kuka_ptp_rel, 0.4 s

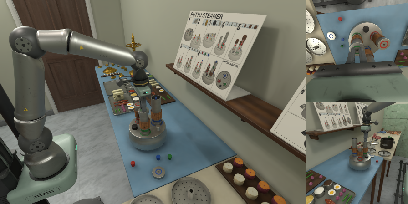R joints -14 12 -21 101 5 68 -8, 498 -32 1090, 1 0 -100, 1 100 0, 13. Torso joints 493. Base. Camera 320 -647 1510, 30 80 -52, 93 -37 -4

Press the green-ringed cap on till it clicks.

PTP_REL {A1 0.23, A2 -1.49, A3 -0.11, A4 -2.81, A5 -0.67, A6 4.07, A7 0.14}
